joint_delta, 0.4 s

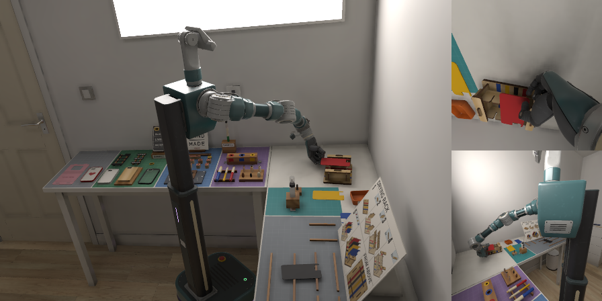R joints 72 12 -119 43 70 -75 -50, 616 -247 54, 10 -95 -30, -4 30 -95, 7, tips 17 30 107, 18 61 108, 6 44 74, -10 40 66, -22 39 60. Torso joints 806. Base. Camera -796 -1478 1115, 49 74 -46, 80 -59 -11

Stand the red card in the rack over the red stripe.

R502510501506496505501493t499505500i501492500m501500500r500500500l501500499
